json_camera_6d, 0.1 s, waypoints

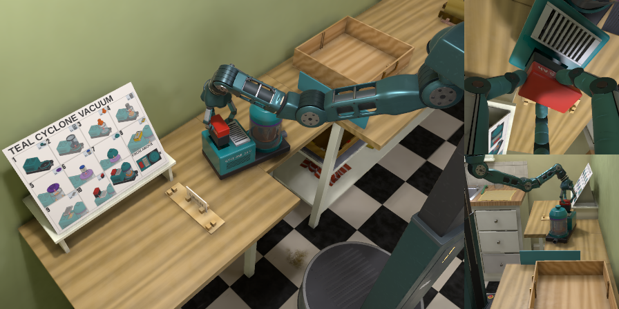R -51 -115 1462, 0 66 75, 48 66 -57, 45, tips 0 -30 152, 26 15 152, -29 16 152. Base. Camera 2096, 0 -66 -75
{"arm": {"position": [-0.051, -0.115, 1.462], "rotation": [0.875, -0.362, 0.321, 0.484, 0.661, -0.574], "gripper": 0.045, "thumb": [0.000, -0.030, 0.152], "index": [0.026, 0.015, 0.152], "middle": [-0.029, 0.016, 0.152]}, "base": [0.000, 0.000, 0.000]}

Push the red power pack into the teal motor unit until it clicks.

{"arm": {"position": [-0.050, -0.117, 1.459], "rotation": [0.875, -0.361, 0.321, 0.483, 0.659, -0.576], "gripper": 0.032, "thumb": [0.001, -0.013, 0.146], "index": [0.003, 0.000, 0.140], "middle": [-0.003, 0.005, 0.140]}, "base": [0.000, 0.000, 0.000]}
